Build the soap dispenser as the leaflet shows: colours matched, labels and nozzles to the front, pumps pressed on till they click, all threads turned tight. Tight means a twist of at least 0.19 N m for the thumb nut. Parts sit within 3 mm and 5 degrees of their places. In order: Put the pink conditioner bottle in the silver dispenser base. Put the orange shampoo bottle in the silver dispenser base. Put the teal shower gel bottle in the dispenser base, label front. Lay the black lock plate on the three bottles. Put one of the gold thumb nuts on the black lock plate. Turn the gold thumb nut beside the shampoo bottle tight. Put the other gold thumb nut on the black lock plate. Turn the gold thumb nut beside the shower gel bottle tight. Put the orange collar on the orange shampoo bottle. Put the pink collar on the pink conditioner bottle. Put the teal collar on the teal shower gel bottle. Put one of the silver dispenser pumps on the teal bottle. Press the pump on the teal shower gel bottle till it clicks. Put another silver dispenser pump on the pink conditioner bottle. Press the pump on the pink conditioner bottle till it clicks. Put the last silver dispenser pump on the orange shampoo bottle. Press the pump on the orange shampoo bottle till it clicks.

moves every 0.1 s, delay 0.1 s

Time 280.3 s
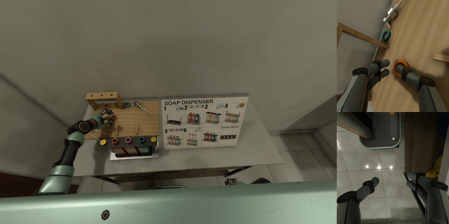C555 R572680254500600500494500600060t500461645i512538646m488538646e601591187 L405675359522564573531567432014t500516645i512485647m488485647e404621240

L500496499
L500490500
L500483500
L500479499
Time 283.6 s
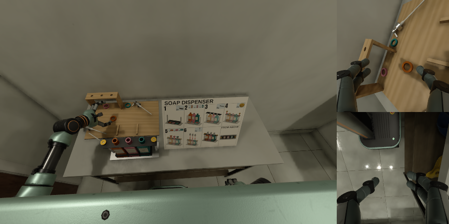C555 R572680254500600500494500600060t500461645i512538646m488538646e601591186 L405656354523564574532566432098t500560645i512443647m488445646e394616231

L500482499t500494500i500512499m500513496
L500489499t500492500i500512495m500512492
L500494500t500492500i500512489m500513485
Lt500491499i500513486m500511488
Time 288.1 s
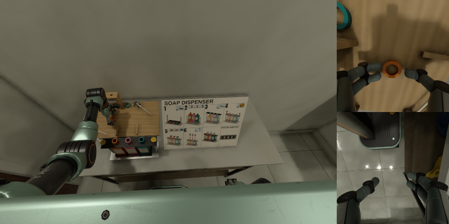C555 R572680253500600500494500600060t500461645i512538646m488538646e601591186 L406680358500600502517502401044t500531630i512470631m488470631e420610279

L500504499500501500500
L500505499
L500504499
L500502499500500501500
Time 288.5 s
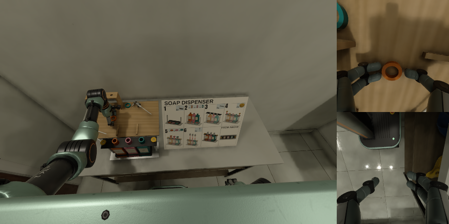C555 R572680253500600500494500600060t500461645i512538646m488538646e601591186 L407682358500600502516502401044t500531630i512470631m488470631e421610280

L500499499500500500500
hold
hold
hold
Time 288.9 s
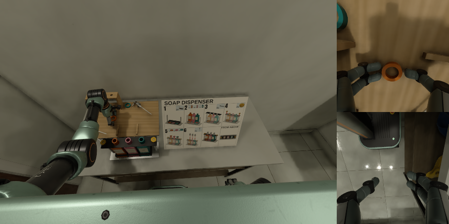C555 R572680254500600500494500600060t500461645i512538646m488538646e601591186 L407682358500600502516502401044t500531629i512470631m488470631e421610280

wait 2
Lt500492500i500508500m500508500
Lt500497500i500501500m500501500
Lt500497499i500502499m500502499
Lt500496498i500503498m500503498
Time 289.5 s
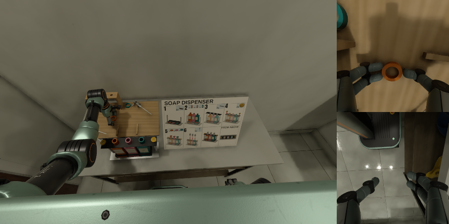C555 R572680253500600500494500600060t500461645i512538646m488538646e601591186 L407682358500600502516502401036t500527630i512474631m488474631e421610280

Lt500495498i500505498m500505498
Li500504499m500504499
hold
Lm500503499
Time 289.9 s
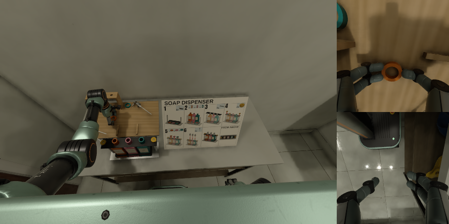C555 R572680253500600500494500600060t500461645i512538646m488538646e601591186 L407683358500600502516502401033t500525628i512475630m488475630e421610280

Lt500496499i500503499
L500496499m500504499
L500491499
L499482497
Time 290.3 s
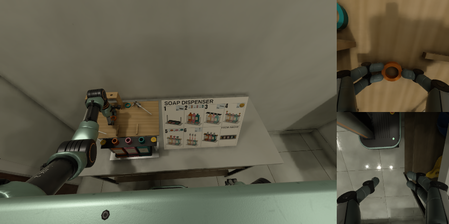C555 R572680253500600500494500600060t500461645i512538646m488538646e601591186 L407682358500600502516502401032t500524629i512475630m488475630e421610280

L496471492
L491464484500501500500
L485461473500503500500
L481462465500504500500
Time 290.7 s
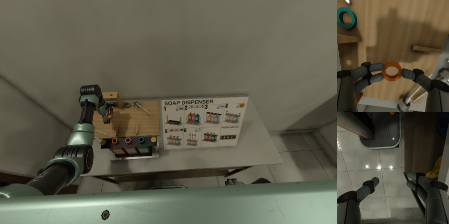C555 R572680253500600500494500600060t500461645i512538646m488538646e601591186 L404670354500600502515502401032t500524629i512475630m488475630e418613275

L479463461499504500500
L478463461499503500500
L478463461499503500500
L478464462499503500500
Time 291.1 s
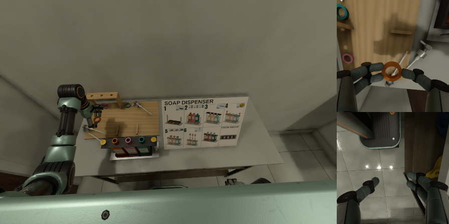C555 R572680254500600500494500600060t500461645i512538646m488538646e601591186 L396655339499600503510503401032t500524629i512475630m488475630e406615262

L478464462499504499500
L478464462499504499500
L480465464500503499500
L483470469500502500500
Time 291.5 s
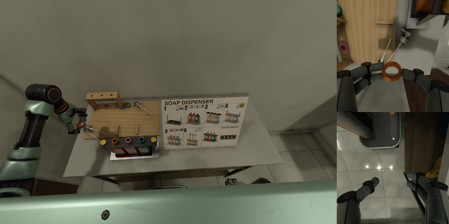C555 R572680254500600500494500600060t500461645i512538646m488538646e601591186 L388641324500600502504502400032t500524629i512475630m488475630e386607248

L488478478499502499500
L493487487499501499500
hold
L500498499
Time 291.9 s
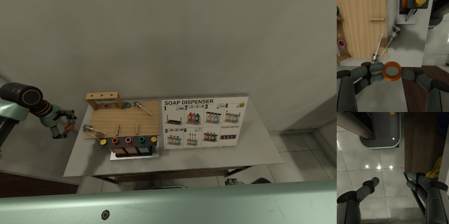C555 R572680254500600500494500600060t500461645i512538646m488538646e601591187 L383633316500600502502502400032t500524629i512475630m488475630e371592239

hold
hold
L500499499 B499497500
B497488500
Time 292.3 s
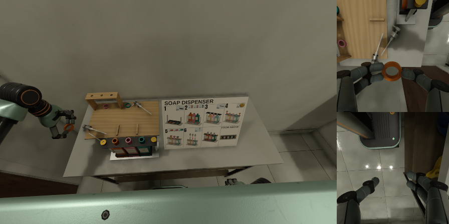C555 R572680254500600500494500600060t500461645i512538646m488538646e601591186 L383633316500600502502502400032t500524629i512475630m488475630e370591238

B493474500
B488460500
B485448500
B483441499
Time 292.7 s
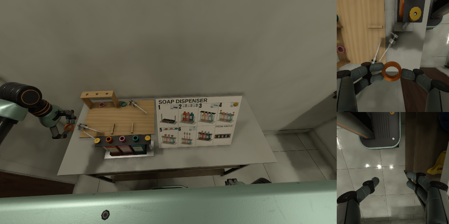C555 R574680253501600500494500600060t500461645i512538646m488538646e601591186 L385633315501600502503502400032t500524629i512475630m488475630e370591238

B482438499
B483441500
B485447500
B488457500
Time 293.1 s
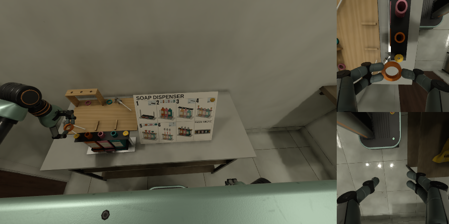C555 R571680254500600500494500600060t500461645i512538646m488538646e597591187 L383632316500600502502502400032t500524629i512475630m488475630e366591239

B491469500
B496484500
hold
hold
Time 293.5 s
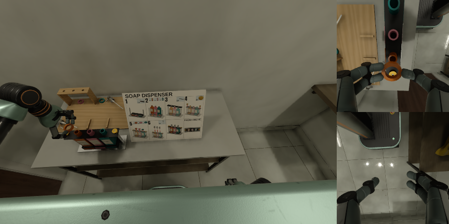C555 R571680254500600500494500600060t500461645i512538646m488538646e599591187 L382632316500600502502502400032t500524629i512475630m488475630e367591239

hold
hold
hold
hold
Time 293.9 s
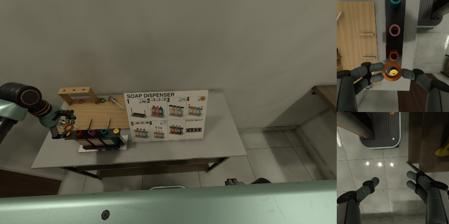C555 R572680254501600500494500600060t500461645i512538646m488538646e602591186 L384633316500600502503502400032t500524629i512475630m488475630e371590238

hold
hold
hold
L497509499500501500500
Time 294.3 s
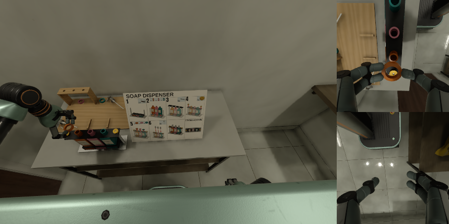C555 R572680254500600500494500600060t500461645i512538646m488538646e601591186 L383633316500600502502502400032t500524629i512475630m488475630e370590238

L495517498
L496514497500501499500
hold
hold
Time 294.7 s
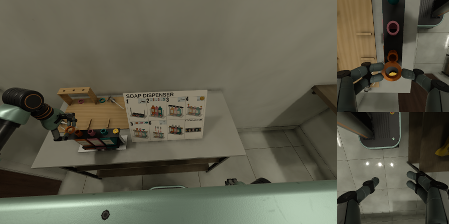C555 R572680254500600500494500600060t500461645i512538646m488538646e601591186 L382638315501600502501502400032t500524629i512475630m488475630e370591237

L501499500
hold
hold
hold
L502500499502500502500
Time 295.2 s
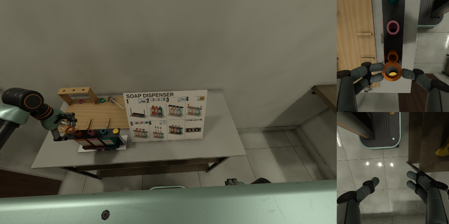C555 R572680254500600500494500600060t500461645i512538646m488538646e601591186 L382638315501600502501502400032t500524629i512475630m488475630e370591237

L504500499504500503500
L508501498507500505500
L511502497510500506500
L513503496512500507500
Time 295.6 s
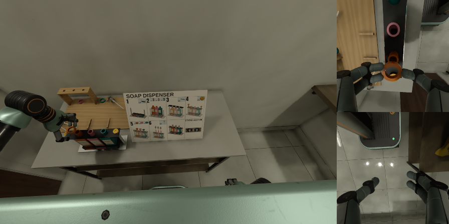C555 R572680254500600500494500600060t500461645i512538646m488538646e601591186 L384639315496600509501509400032t500524629i512475630m488475630e369590234

L512504497512500507500
L509504498508500504500
L505505499504500502500
hold
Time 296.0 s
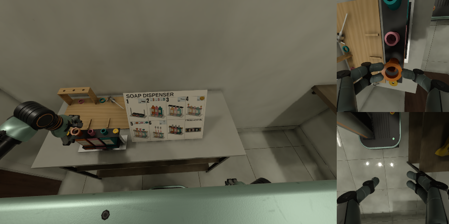C555 R572680254500600500494500600060t500461645i512538646m488538646e601591187 L387640315488597522500522402032t500524629i512475630m488475630e366585228

hold
hold
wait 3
L500501500
L500502499
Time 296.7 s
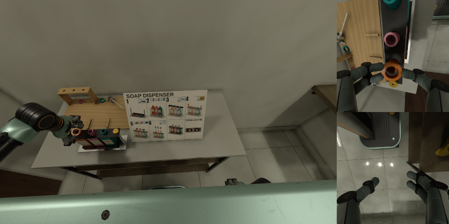C555 R572680254500600500494500600060t500461645i512538646m488538646e601591187 L388641315487597523500523403032t500524629i512475630m488475630e367586227

L500503499
hold
L500500501
L499499502
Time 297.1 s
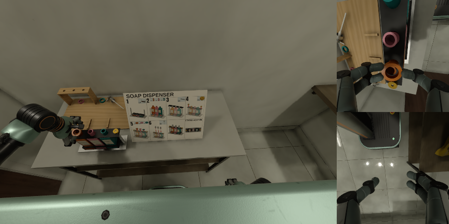C555 R572680254500600500494500600060t500461645i512538646m488538646e601591187 L388642315488597523500523403032t500524629i512475630m488475630e367587227

L499499502t500495498i500503500
L499500501498500499500
L499500501495500497500
L500500501493500496500
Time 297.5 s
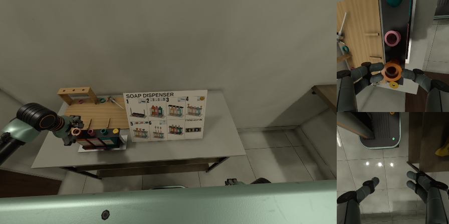C555 R572680254500600500494500600060t500461645i512538646m488538646e601591187 L387642315488597522500522402032t500524629i512475630m488475630e368588228

L500501501492500496500
L500501500492500496500
L500501500492500496500
L500501500493500496500
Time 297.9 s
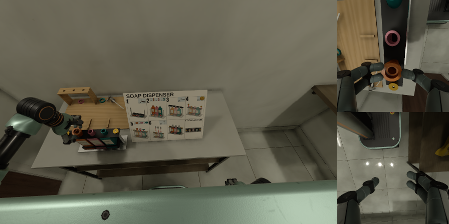C555 R572680254500600500494500600060t500461645i512538646m488538646e601591186 L387643315494599511501511401032t500524628i512475630m488475630e373595232

L501501500493500496500
L501501499494500497500
L501503499
L500504499
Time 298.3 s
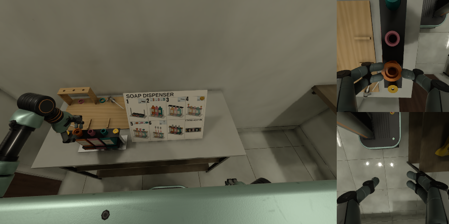C555 R572680254500600500494500600060t500461645i512538646m488538646e601591186 L387644315500600502501502400032t500524628i512475630m488475630e377600237

L500505499
L500505499
L501505499
L501504500
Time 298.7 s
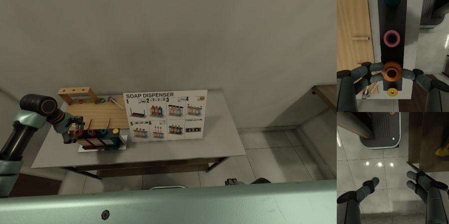C555 R572680254500600500494500600060t500461645i512538646m488538646e601591187 L387646315500600501501501400032t500524628i512475630m488475630e378601237

L500504500
L500504500
L500504499
L501503499
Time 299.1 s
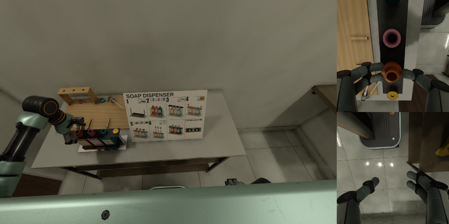C555 R572680254500600500494500600060t500461645i512538646m488538646e601591186 L387648315500600501501501400032t500524628i512475630m488475630e379603237

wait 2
L500501500t500498500i500502500m500502500
Lt500500501i500500501m500501500
Lt500502500i500498500m500498500
Lt500503500i500497500m500497500
Lt500504500i500495500m500496500
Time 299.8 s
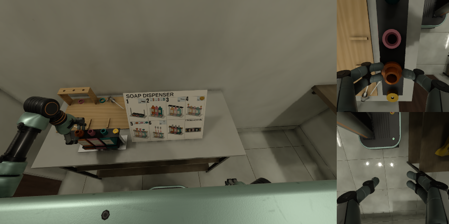C555 R572680254500600500494500600060t500461645i512538646m488538646e601591187 L387649316500600501501501400034t500526629i512475630m488474630e379603237

Lm500496500
Li500496501
Lt500502501i500497501m500497501
Lt500502500i500497501m500500501
Lm500501500
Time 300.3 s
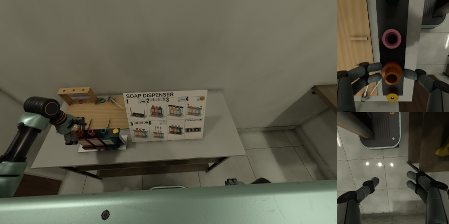C555 R572680254500600500494500600060t500461645i512538646m488538646e601591187 L387649315500600501501501400041t500529629i512471630m488469630e379603237

L500497499i500496501
L500492499
L500483500i500499501
L500473500i500501500
L500470500t500501501
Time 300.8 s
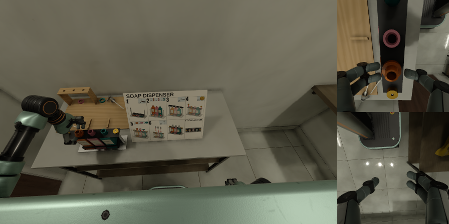C555 R572680254500600500494500600060t500461645i512538646m488538646e601591186 L387646315500600501501501400043t500530629i512468631m488471630e378601237

L501477499m500500501
L501485499i500501500
hold
hold
